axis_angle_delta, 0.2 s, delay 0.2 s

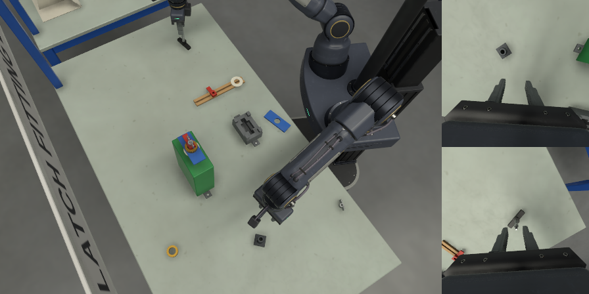R 648 -294 102, 0 0 -100, -15 -99 0, 31. L 431 474 112, 0 0 -100, 57 -82 0, 42. Base. Camera 611 711 1158, -5 -41 -91, -99 11 1

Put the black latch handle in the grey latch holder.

right position: 0.0 0.1 0.0
left position: 2.4 6.7 -4.7; rotation: -0.03 -0.06 1.00 6.4
base: 0.0 0.0 0.0
